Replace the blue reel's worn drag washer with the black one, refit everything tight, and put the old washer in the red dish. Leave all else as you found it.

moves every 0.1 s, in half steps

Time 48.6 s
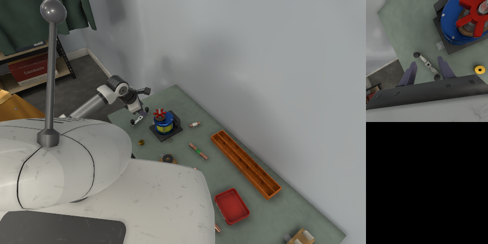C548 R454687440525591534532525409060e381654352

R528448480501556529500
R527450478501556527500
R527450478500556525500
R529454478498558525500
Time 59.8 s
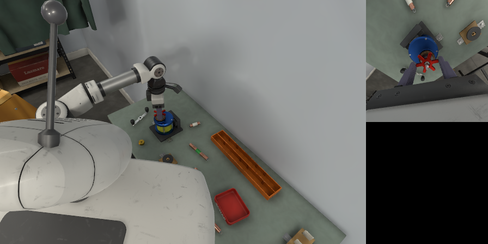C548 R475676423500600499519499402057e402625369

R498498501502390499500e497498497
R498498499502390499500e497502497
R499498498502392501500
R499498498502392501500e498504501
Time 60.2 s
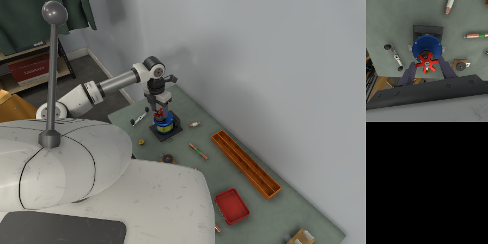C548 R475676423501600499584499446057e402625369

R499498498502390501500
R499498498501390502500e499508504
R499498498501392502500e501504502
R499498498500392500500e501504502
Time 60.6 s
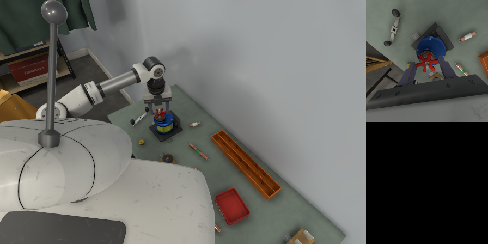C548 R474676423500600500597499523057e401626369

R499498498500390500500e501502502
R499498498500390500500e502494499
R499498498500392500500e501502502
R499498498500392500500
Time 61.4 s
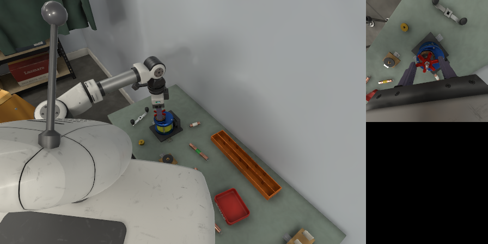C548 R474676423500600500486500599057e403623368

hold
hold
R500500500500500500511
hold
hold
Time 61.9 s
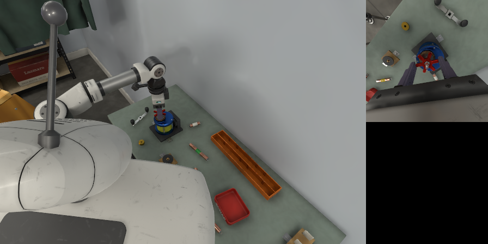C548 R474676423500600500484500599061e403622368

hold
R500500500500508500500
R500500500500544500500
R500500500500584500500e493532512
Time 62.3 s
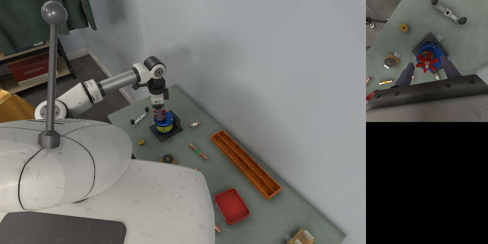C548 R474676423500600500497500600068e402624368

R500500500500602500500
R500500500500606500500
R500500500500608500500
R500500500500608500500e497536513
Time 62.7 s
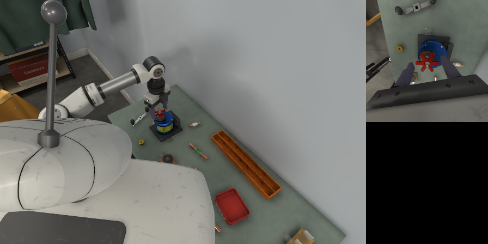C548 R474676423500600500568500573068e401631371

R500500500501608502500
R500500500501608502500e501504502
R500500500500608500500
R500498500500606500500
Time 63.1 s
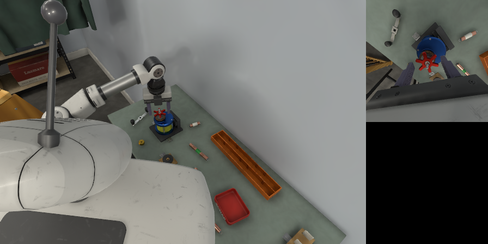C548 R474676423500600500600500503068e401635372

R500500500498606501500e502496499
R500500500499608502500
R500500500501608502500e500500500
R500500500500608500500e499492496
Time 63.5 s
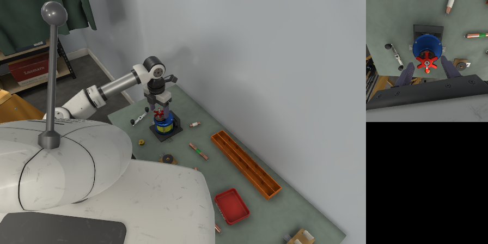C548 R474676423500600500572500431068e401635372

R500500500500606500500
R500500500500606500500e500498500
R500502500498608501500e499494498
R500500500498608501500
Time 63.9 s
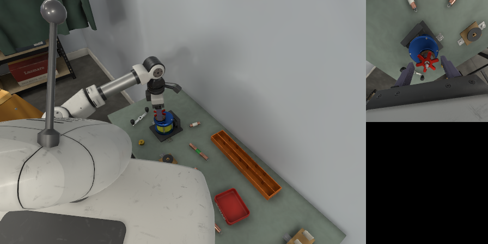C548 R474676423500600500502500400068e401634372

R500500500500608500500e501504502
R500500500500608500500e499496498
R500498500501608502500
R500500500501606502500e502494499
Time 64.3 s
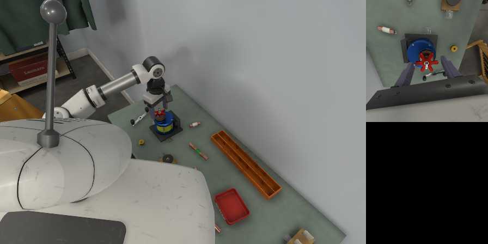C548 R474676423500600500430500429068e401635372

R500502500498606501500e499496498
R500500500498608501500e500500500
R500500500500608500500e501492498
R500498500500602500476
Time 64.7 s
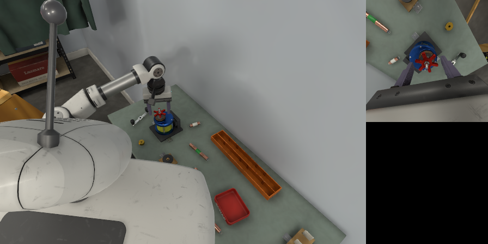C548 R474676423500600500400500500068e401634372

R500498500500572500500
R501502502500538500500
R500502500
hold
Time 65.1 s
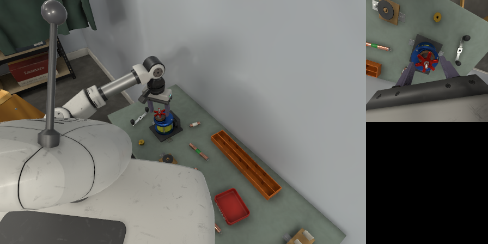C548 R475676423500600500406501535058e401636373

R498498501501500502500
hold
hold
hold
R499498498500456500500
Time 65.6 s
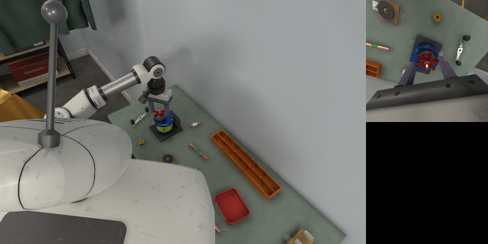C548 R475676423500600500405500532057e401636373

R499498498500410500500
R499498498500392500500
R500498500500390500500
R500498500500390500500e504458484
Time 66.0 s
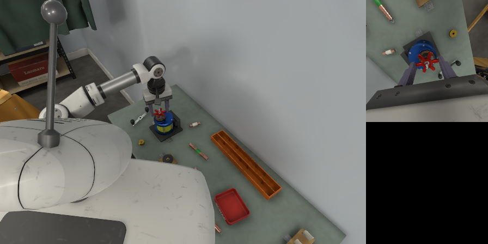C548 R474676423500600499411500455057e401630371

R500498500502390499500
R500498500502392499500e500486494
R500498500500392500500
R500498500502390499500e500502500
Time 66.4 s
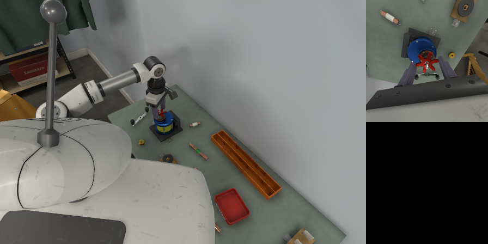C548 R474676423500600500470500405057e402625369

R500498500502390499500e498504499
R500498500502392499500e499498498
R500498500502392499500e498500499
R500498500502390499500e498502499
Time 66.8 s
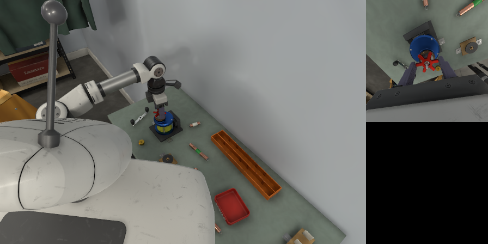C548 R474676423500600499548499412057e402626369

R500498500502390499500e496508501
R500498500502390499500
R500498500502390499500e498502501
R500498500502392499500e499498498
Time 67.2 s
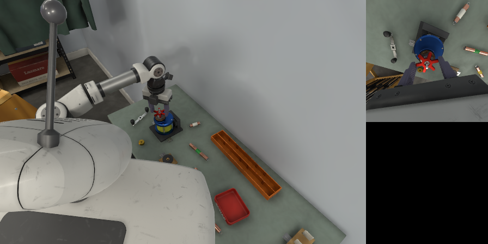C548 R474676423500600499597499474057e402626369

R500498500502392501500e500502500
R500498500502390501500e500500500
R500498500502390499500e501494498
R500498500500390500500e500498500
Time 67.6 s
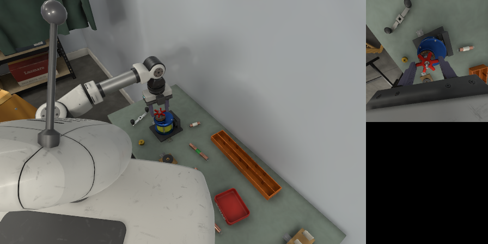C548 R475676423500600500586500551057e402626369

R500500500500392500500
R500498500500392500500e501502502
R500498500500390500500e500502500
R500500500502390499500
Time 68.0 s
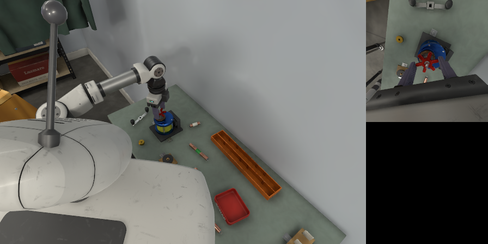C548 R475676423500600500522500597057e402626369

R500500500502398499500
R500500500500436500500
R500500500500476500500
hold
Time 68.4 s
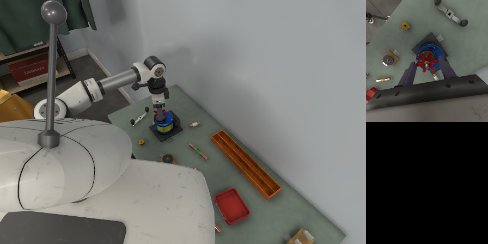C548 R475676423500600500484500599057e403621367

hold
R500500500500500500511
hold
hold
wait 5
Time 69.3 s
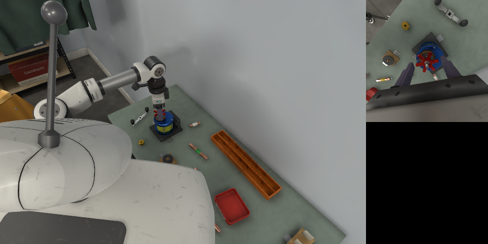C548 R475676423500600499484501599068e403621367

R500500500502508499500
R500500500500544500500
R500500500500584500500e493534514
R500500500500604500500
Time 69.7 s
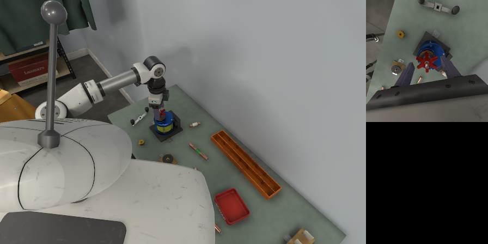C548 R475676423500600500525500597068e402624368

R500500500501606502500
R500500500501608502500
R500500500500608500500
R500500500498608501500e497536513
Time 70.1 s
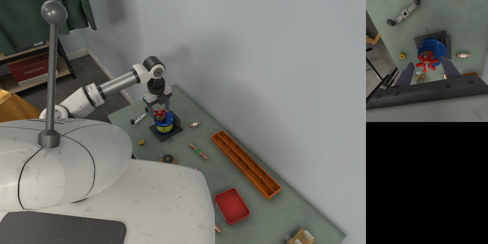C548 R474676423500600500586500550068e401631371

R500500500499608502500
R500500500501608502500e500500500
R500500500500608500500
R499500498500606500500e499510502
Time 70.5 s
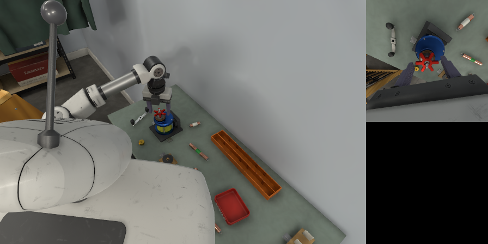C548 R475676423500600500596500473068e401634372

R500502500500606500500e499498498
R500500500498608501500
R500498500498608501500e502494499
R501500502500608500500e499494498
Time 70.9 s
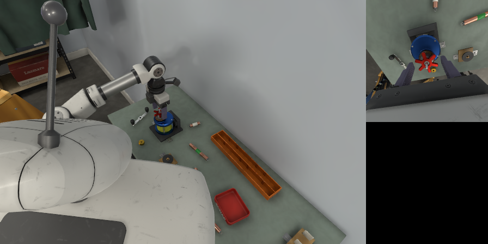C548 R475676423500600500549500413068e401635372

R498500501500608500500
R500500500500608500500e499498498
R500500500500608500500
R500498500501608502500e501508504
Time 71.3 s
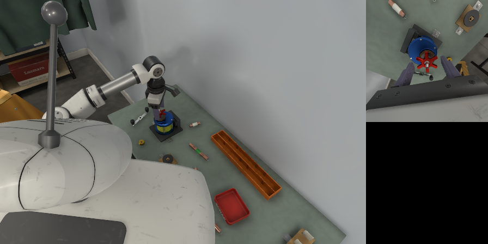C548 R474676423501600500471500404068e401635372

R500500500501608502500e502494499
R500502500499608502500e499494498
R499500498498608501500e501502502
R500500500498608501500e499496498
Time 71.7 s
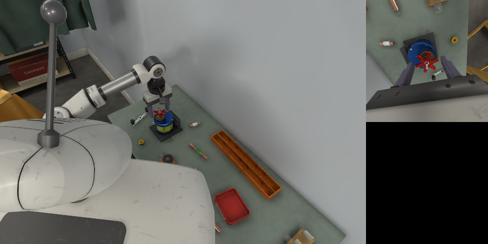C548 R474676423500600500411500454068e401635372

R500500500500606500500
R500500500500606500500e500500500
R500500500500602500476e501490498
R500500500501572502500
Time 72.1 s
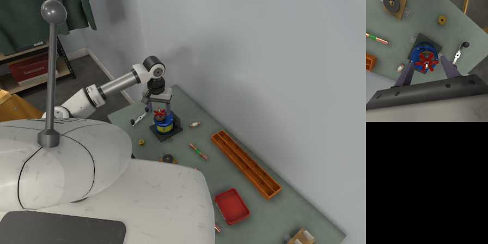C548 R474676423500600500403500526068e401634372

R500500500500538500500
R501500502500514500500
hold
R500500500500500500500
hold
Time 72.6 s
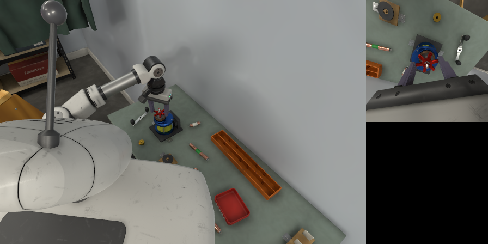C548 R474676423500600500407500536057e401635372

hold
hold
R500500500500456500500
R500500500500414500500
R500498500500396500500
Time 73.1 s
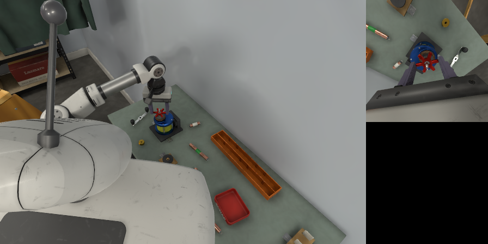C548 R475676423500600500400500496057e401632372

R500498500500394500500e502462485
R500498500502394499500
R500498500502394499500e502480491
R500498500502394499500e499496498
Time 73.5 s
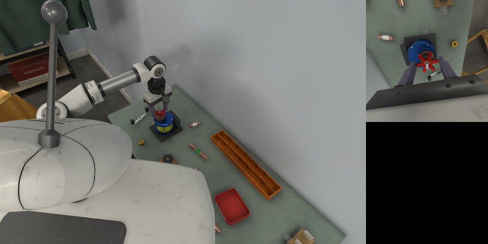C548 R475676423500600500432499427057e402626369

R500498500501394498500e499496496
R500498500501394498500e498504499
R500498500502394499500
R500496500502394499500e497496497
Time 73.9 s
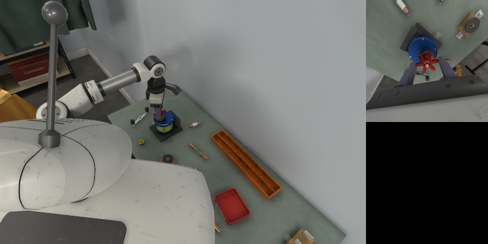C548 R475676423500600499503499400057e402625369

R500496500502394499500e498500499
R500496500502394499500e496508501
R500496500502394499500e498502499
R500496500502394501500
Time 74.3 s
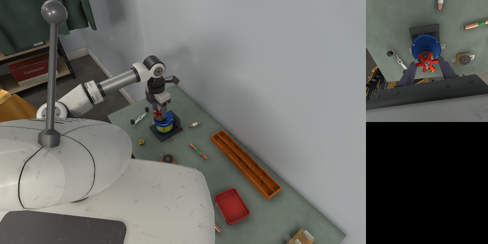C548 R475675423501600499573499431057e402626369

R500496500502394501500e499496498
R500496500502394501500e498500499
R500496500502394501500e499508502
R499496498502394501500e499498498
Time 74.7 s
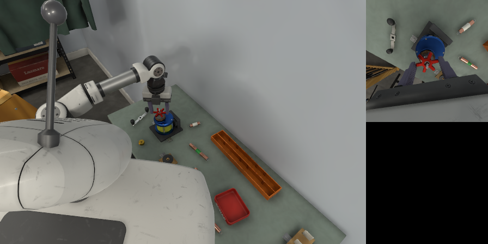C548 R474675423501600500600499502057e402626369

R499496498501394502500e503486495
R499496498500392500500e502494499
R500498500500400500500
R500502500500438500500
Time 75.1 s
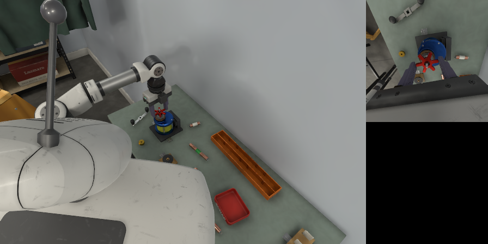C548 R474675423500600500573500568057e402624368

R500500500500476500500
hold
hold
R500488500e501502502
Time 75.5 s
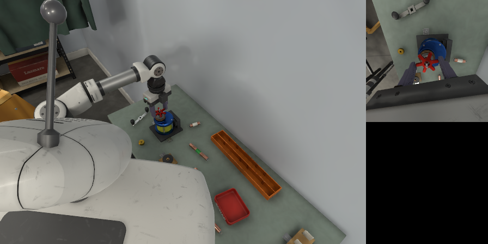C548 R474675423500600500570500572057e402623368

R500476500
R500466500
R500460500500502500500
R501458510500514500500
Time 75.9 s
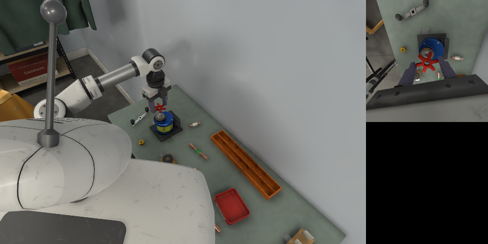C548 R474667423500600500571500570057e403621368

R498462523500528500500
R497478536500534500500
R497498544500536500500
R497520550501538502500
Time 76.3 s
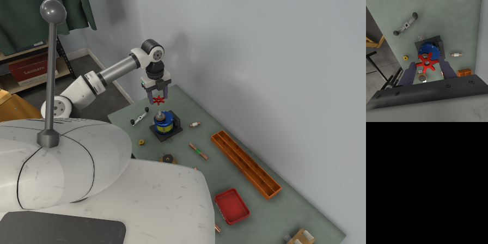C548 R474664431500600500586500550057e406622371

R496534555501540502500
R497548559500540500500
R495556561500538500500
R495564561502538499500
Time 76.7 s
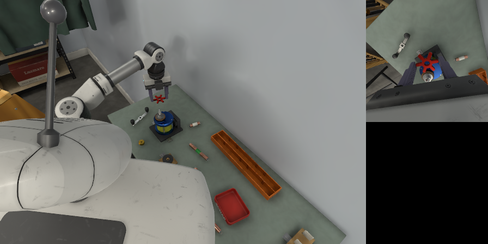C548 R473674444500600500597500523057e411630378

R495568559502538499500
R496572557502538499500
R496576557500538500500
R497576552500538500500
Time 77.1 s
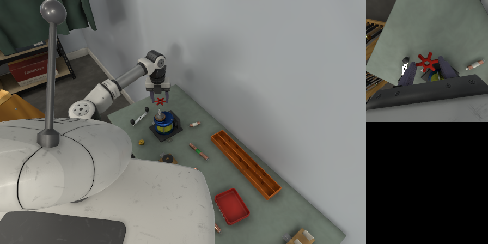C548 R472690456500600499600500495057e415639385

R498574548502538499500
R497564538502534499500
R497550528502528499500
R498538515501518502500
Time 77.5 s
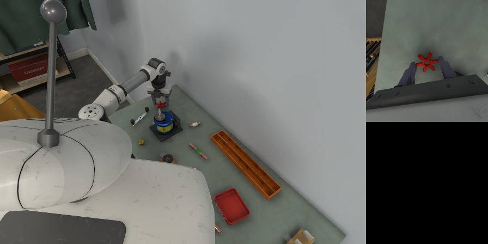C548 R472703463500600500596500472057e419647388

R499530504501508502500
R500518500
R500508500500500500511
hold
